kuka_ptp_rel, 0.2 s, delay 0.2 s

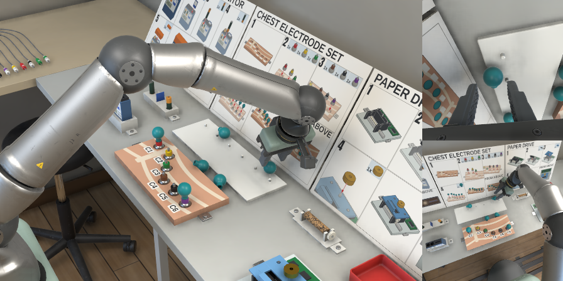R joints 7 43 -9 75 38 72 66, 658 -24 895, 4 50 -86, -100 10 1, 37. Torso joints 423. Camera -43 -967 1707, 42 73 -55, 86 -51 -2

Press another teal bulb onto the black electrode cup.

PTP_REL {A1 -0.19, A2 0.69, A3 0.33, A4 1.20, A5 0.42, A6 -1.78, A7 -0.83}
